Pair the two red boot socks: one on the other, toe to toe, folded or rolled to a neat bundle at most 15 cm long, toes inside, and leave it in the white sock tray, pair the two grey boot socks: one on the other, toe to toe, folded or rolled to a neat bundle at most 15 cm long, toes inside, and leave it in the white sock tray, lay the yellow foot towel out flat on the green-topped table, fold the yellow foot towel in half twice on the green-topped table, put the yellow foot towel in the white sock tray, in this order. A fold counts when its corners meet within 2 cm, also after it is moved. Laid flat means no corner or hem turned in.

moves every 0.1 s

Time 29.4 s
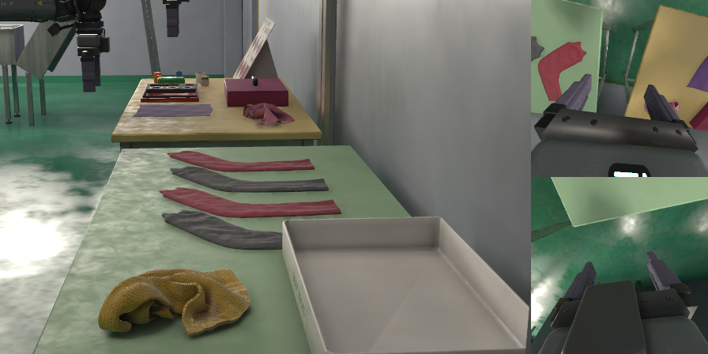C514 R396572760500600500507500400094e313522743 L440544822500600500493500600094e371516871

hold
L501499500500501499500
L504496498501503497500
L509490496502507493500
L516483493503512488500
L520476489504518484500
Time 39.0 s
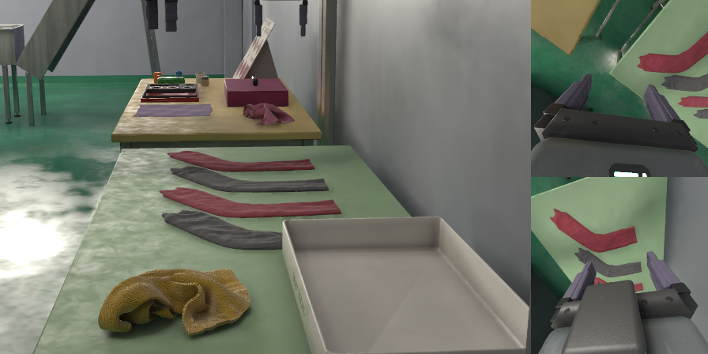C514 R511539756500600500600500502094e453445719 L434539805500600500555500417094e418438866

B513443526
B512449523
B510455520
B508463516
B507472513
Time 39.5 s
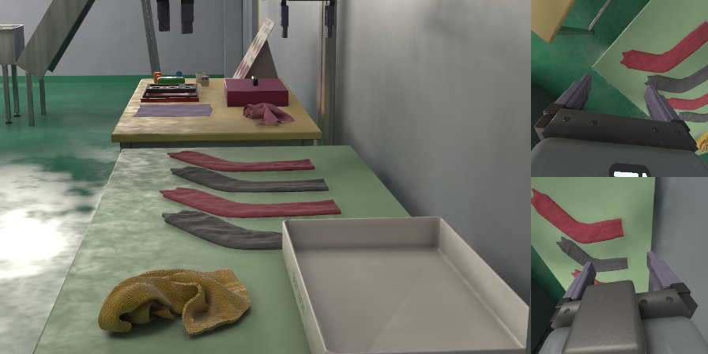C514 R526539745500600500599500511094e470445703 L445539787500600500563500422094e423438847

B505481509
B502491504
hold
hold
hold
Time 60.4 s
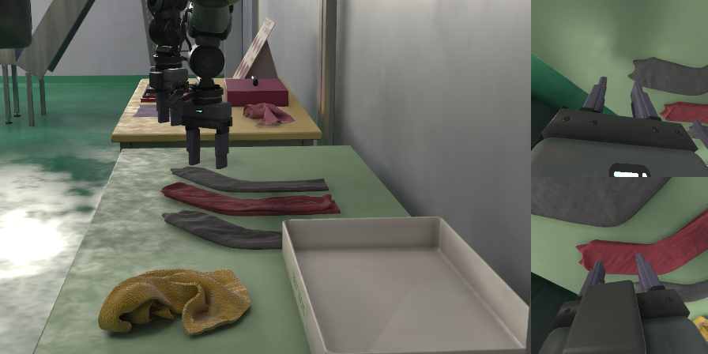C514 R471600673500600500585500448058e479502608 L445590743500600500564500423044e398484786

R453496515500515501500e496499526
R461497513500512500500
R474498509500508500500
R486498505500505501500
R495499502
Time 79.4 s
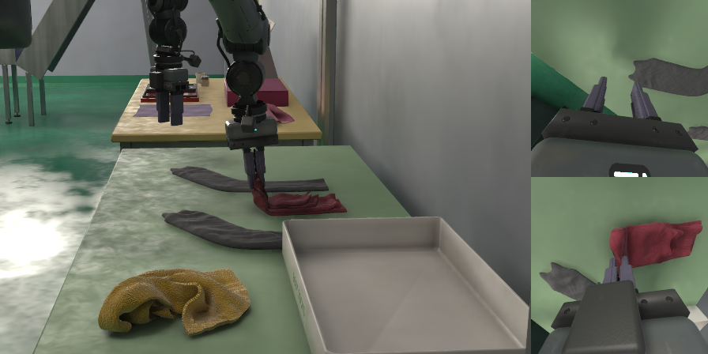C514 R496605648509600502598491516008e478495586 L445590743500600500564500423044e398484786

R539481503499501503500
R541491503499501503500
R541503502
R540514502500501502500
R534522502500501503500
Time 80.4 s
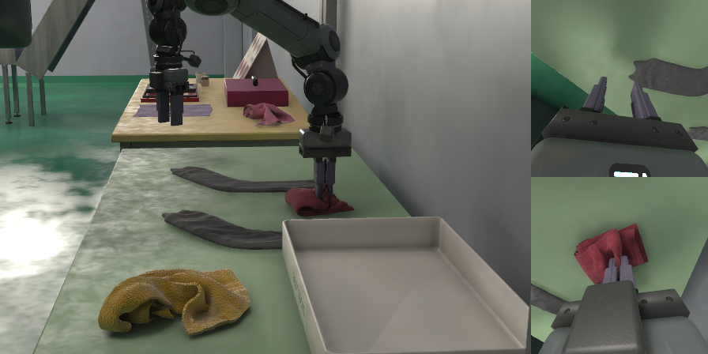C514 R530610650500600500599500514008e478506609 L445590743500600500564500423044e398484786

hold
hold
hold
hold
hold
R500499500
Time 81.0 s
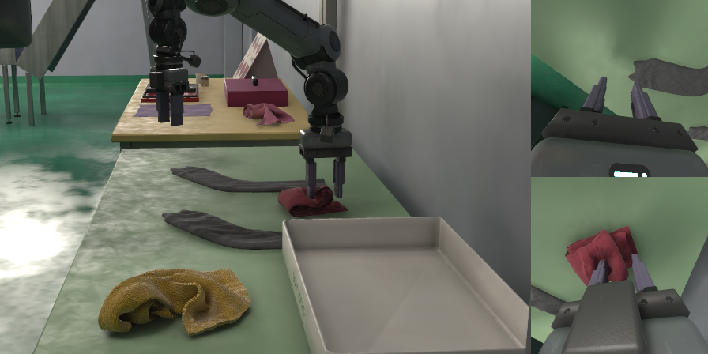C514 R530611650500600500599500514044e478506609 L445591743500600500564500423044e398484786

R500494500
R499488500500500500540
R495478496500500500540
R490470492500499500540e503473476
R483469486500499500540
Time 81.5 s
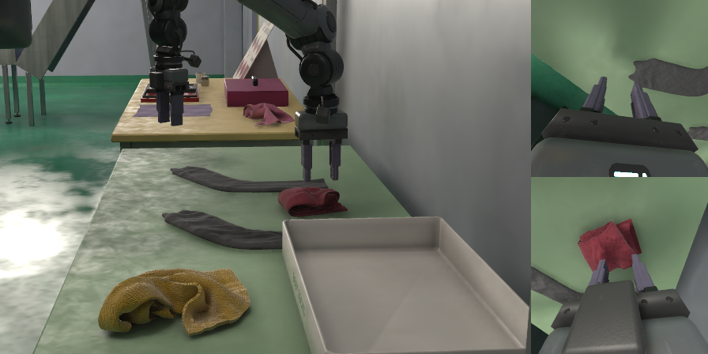C514 R527599648501600500599499515050e479498602 L445591743500600500564500423044e398484786

R476473482500498501540
R479481485500498501537
R486489491
R493495496
hold
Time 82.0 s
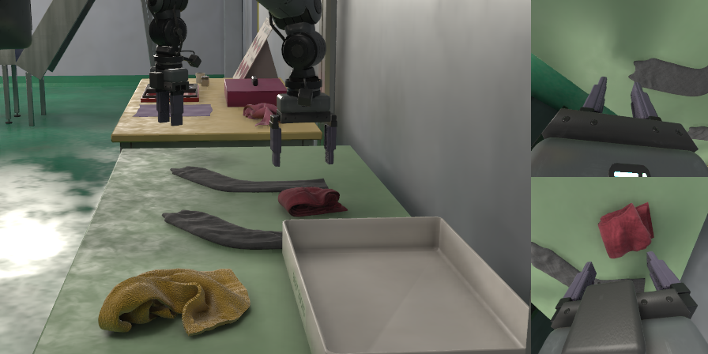C514 R519592642500600500599500517094e479490589 L445591743500600500564500423044e398484786

hold
R500506503500500499500
R499514506500500497500
R499524509501500496500
R499532510501500495500
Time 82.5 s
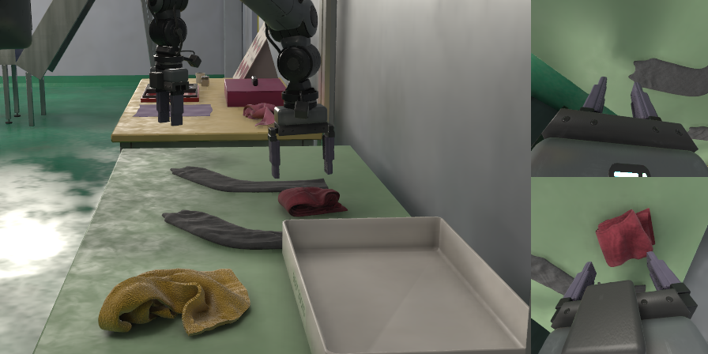C514 R519600645505600501599495516094e479494590 L445591743500600500564500423044e398484786

R499532508501500495500
R500529506e501514510
R502525503
R502521501
R501515500
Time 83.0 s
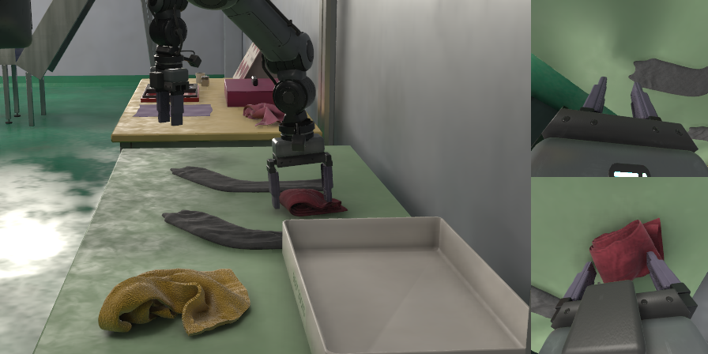C514 R519614647508600502598492517094e479502595 L445591743500600500564500423044e398484786

R500509500
hold
R499503499500500500500
R499503499500500500482
hold
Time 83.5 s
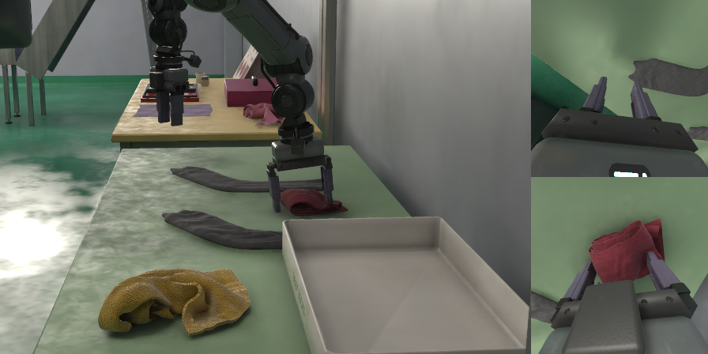C514 R519615647510599502598490517094e479504595 L445591743500600500564500423044e398484786

hold
hold
hold
hold
R496504499499500502490
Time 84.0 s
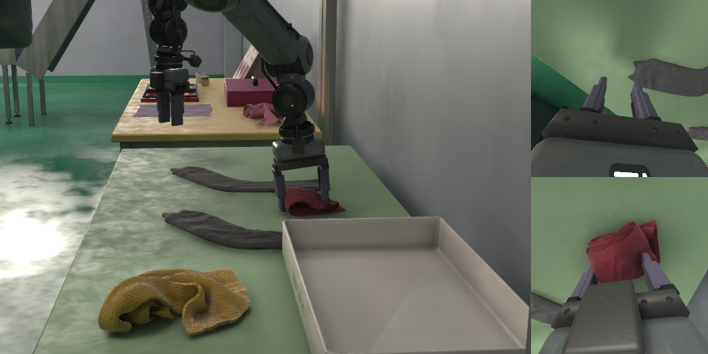C514 R520615647510599502598489516069e479504595 L445591743500600500564500423044e398484786

R497504499499500502490
R496504499500500502490
R496504499500499502490
R496504499499499502490
hold
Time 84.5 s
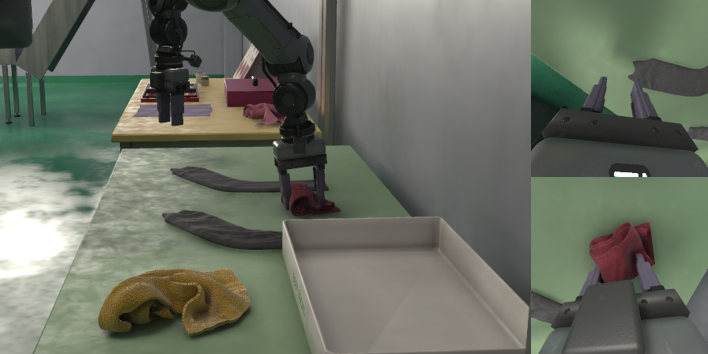C514 R520614647510599502598490517057e479503595 L445590743500600500564500423044e398484786

hold
hold
R496505499500500502490
R496505499500500502490
R496504499500500501490
hold
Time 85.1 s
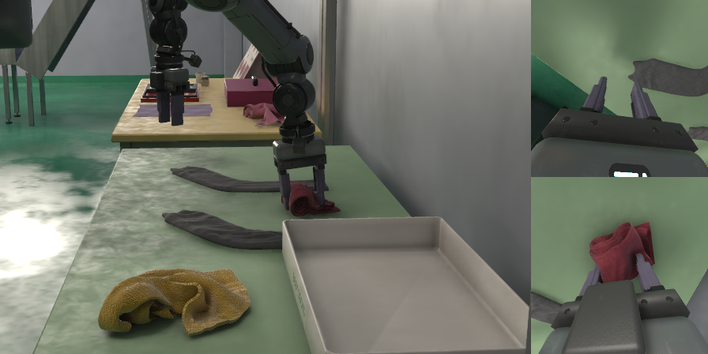C514 R520614647510599502598489517057e479503595 L445590743500600500564500423044e398484786

hold
hold
hold
R496505499499500502490
hold
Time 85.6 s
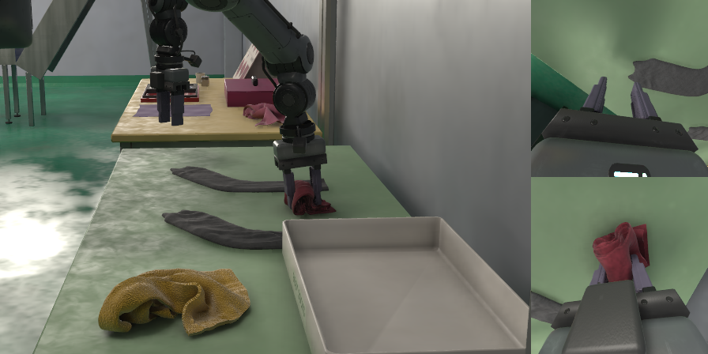C514 R520614647510599502598490517041e479503595 L445590743500600500564500423044e398484786

hold
R495505498500500502490
R495505499500500502490
R496506499500500502490
R496506498500500501490
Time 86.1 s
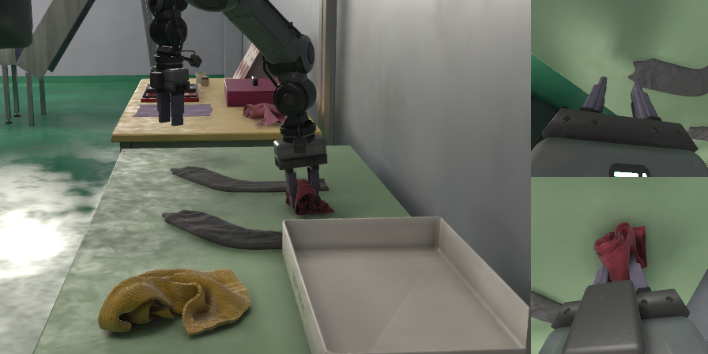C514 R520614647510599502598490517032e479503595 L445590743500600500564500423044e398484786

R495506498499500501490
hold
hold
R495506499500500502490
R496506499500500502490
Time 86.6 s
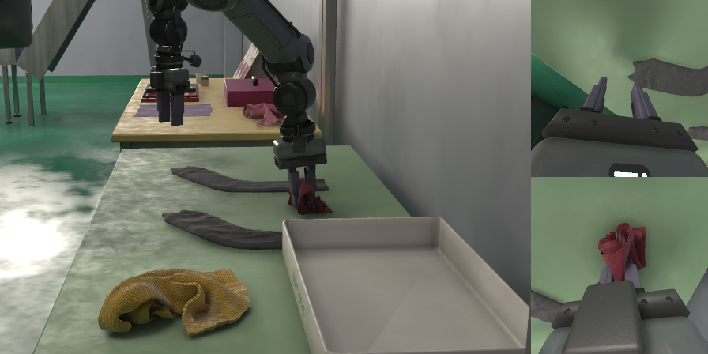C514 R520614647510600502598490516020e479503595 L445590743500600500564500423044e398484786

R496506499500500501490
R496506499499499501490
R496506499499499501491
R496506499500500502491
R496506499500500502491
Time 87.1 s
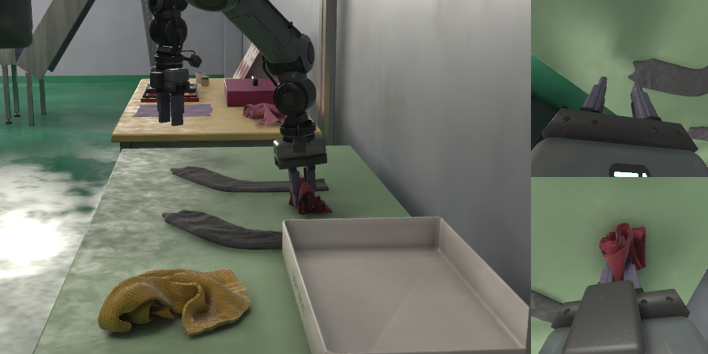C514 R520614647510600502598490517018e479503595 L445590743500600500564500423044e398484786

hold
hold
hold
R496499499
R496491498
R498477497
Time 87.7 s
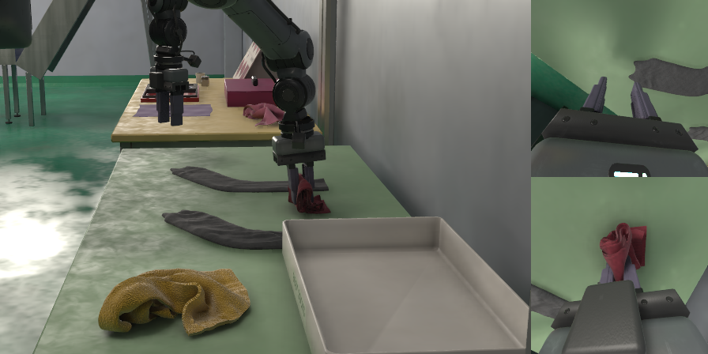C514 R519611647509600501598491517017e479502594 L444591743500600500564500423044e398484786

R501463494500501500500
R504457485500503498500e498471477
R506458474500505498500e495471470
R507460467500506498500
R508464462500505498500
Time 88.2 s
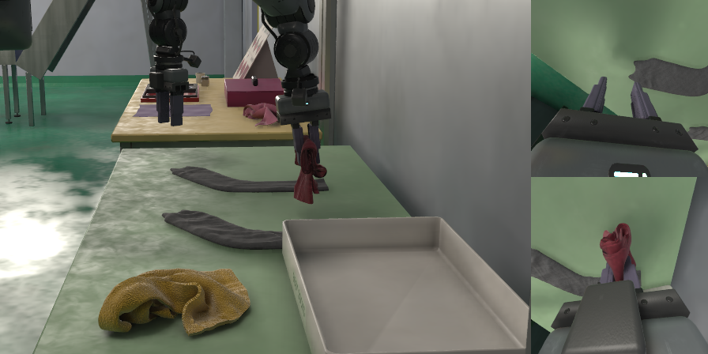C514 R522588634513599501599487509017e477489580 L445591743500600500564500423044e398484786

R510474458500504498500
R512486453500503499500
R512495449e487496467
R513499447e487498470
R513501446e487502472
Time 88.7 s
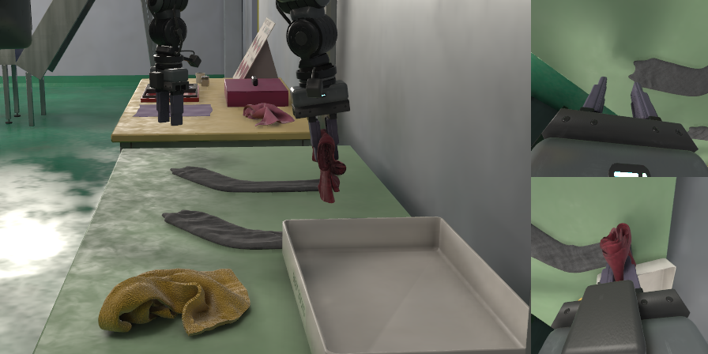C514 R528583607514599501599486506017e470485561 L445590743500600500564500423044e398484786

R513501447e486507472
R513501447e486510474
R513501447e488506480
R513501449
R512500453
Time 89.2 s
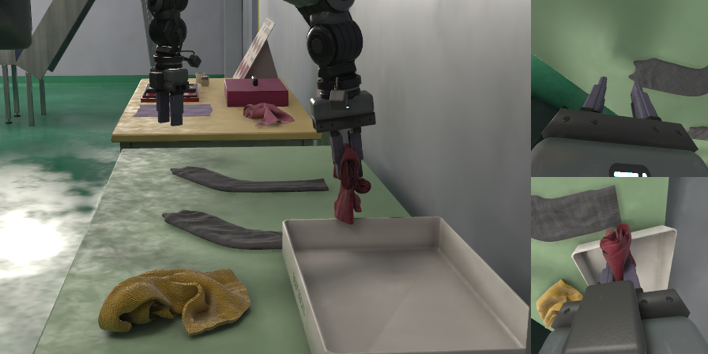C514 R535583577513599501599486506017e463488549 L445591743500600500564500423044e398484786

R508501464
R505501478
R503500490
R501500497500501499500
hold
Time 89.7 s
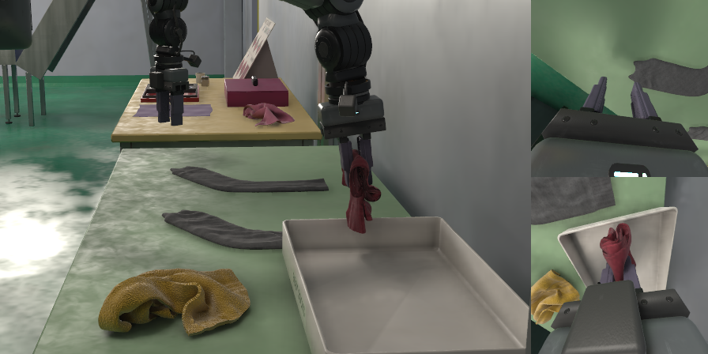C514 R537583569514599501599486506017e461489546 L445590743500600500564500423044e398484786

hold
hold
hold
hold
R501506499
R501514497
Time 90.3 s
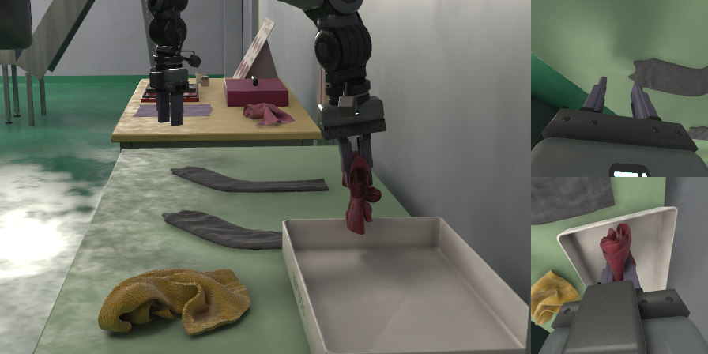C514 R537584569514599501599486506017e461490547 L445591743500600500564500423044e398484786

R501526495
R500535493
R496537494
R492534497
R489529498500501501500
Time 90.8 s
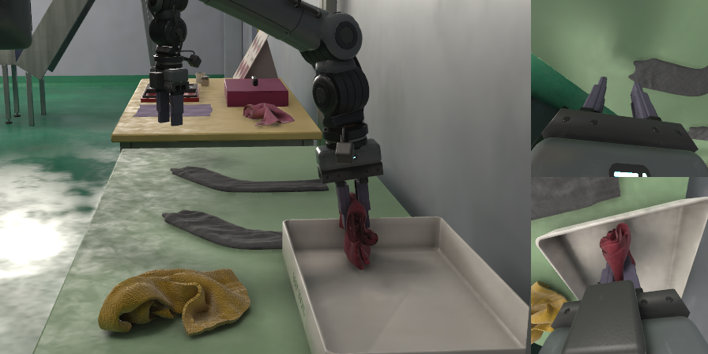C514 R536602566514599501599486506017e463497548 L445591743500600500564500423044e398484786

R486526499500500503500
R486522499500500503500
R486518499500501503500
R490513499500501503500
R493509499500500503512e502508502
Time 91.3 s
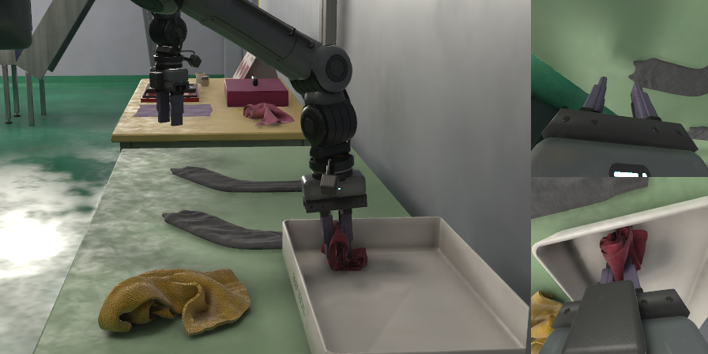C514 R529612565509600501599491506017e463502548 L445591743500600500564500423044e398484786

R494507500e500507501
hold
hold
R498505499499500501497
R497505500
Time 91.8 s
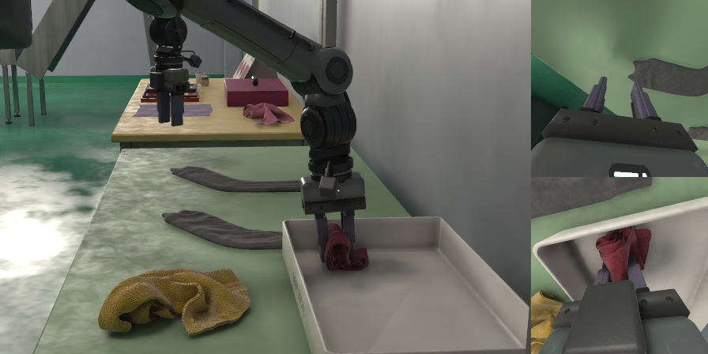C514 R529613565508600501599492506029e463503548 L445591743500600500564500423044e398484786

hold
R497505499500500501496
R497505500500500501510
hold
R497505499500500502531
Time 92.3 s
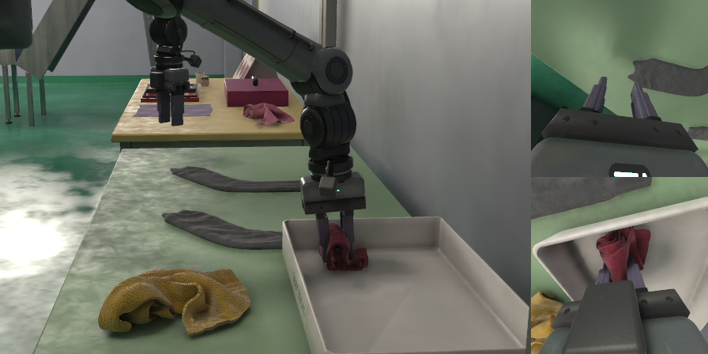C514 R529613565509600501599491506026e462503548 L445591743500600500564500423044e398484786

hold
hold
hold
R498504501499500501529
hold
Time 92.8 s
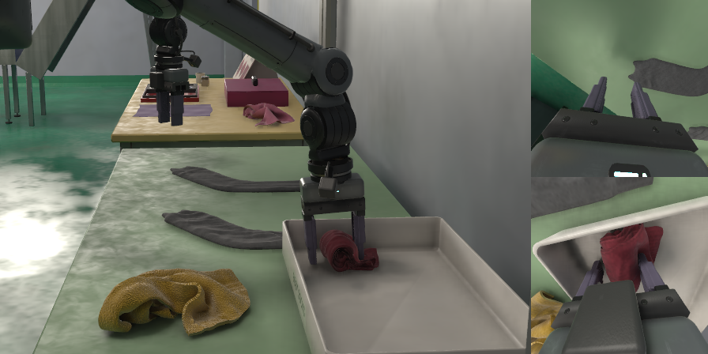C514 R528613565508600501600492505071e463503548 L445591743500600500564500423044e398484786

R499503500500499501500
hold
hold
hold
R498497500 L502500494
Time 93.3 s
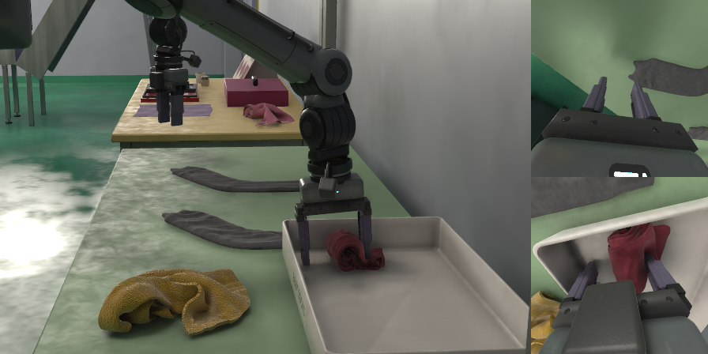C514 R528613565508600501599492506086e462503548 L445591743500600500564500423044e398484786

R498489500 L504501484
R500477499 L506502471500501500500
R500467501500500501460 L509502460500502500500
R501466507500500501460 L511502453500502500500e533501474
R502472517500500501460 L512503451500502500500e534501470
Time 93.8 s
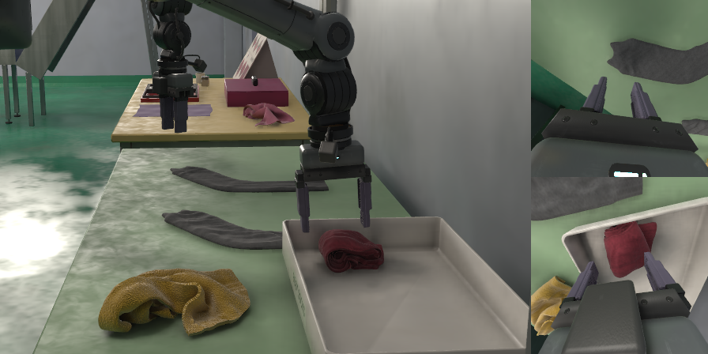C514 R528599567507600501600493506078e460498545 L449592723500600500562500421044e411485777

R503483532500500501460 L512503451500502500500e533503467
R503492543500500501466 L512503452500502500500e531505465
R503497548 L511502455e527506465
R504498550500500501500 L509502459500501500500e522505468
R503499551500500502500 L506502471
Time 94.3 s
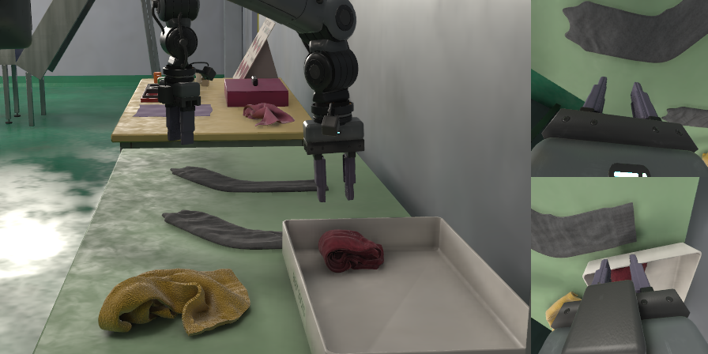C514 R530595592505600501600495506036e468496555 L455593698500600500559501420044e427487757

R503498551 L504501484
R504499552500500501500 L502500494
R504499551500500501500e514499539 L501500498499501500500
R504498551500500502500
R504498551
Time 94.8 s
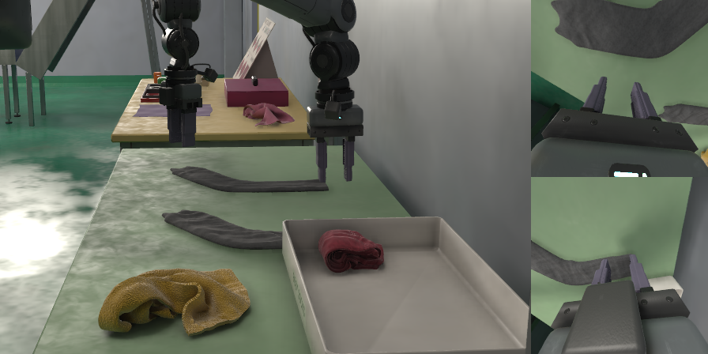C514 R532594621502600500600498506036e476496576 L456593695499600500559500419044e429488754

R503499551500500501500
R504499550500500501500
R504499548
R503499544500500501500
R502499532
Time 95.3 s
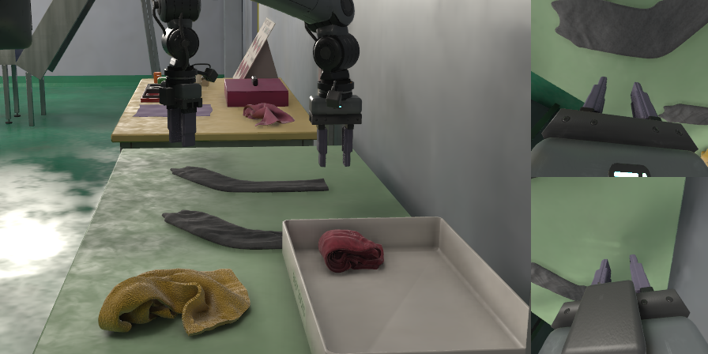C514 R534593645500600500600500506036e479499602 L456593695500600500559500419044e429488754

R501499519
R501500508
hold
hold
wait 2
B500501500
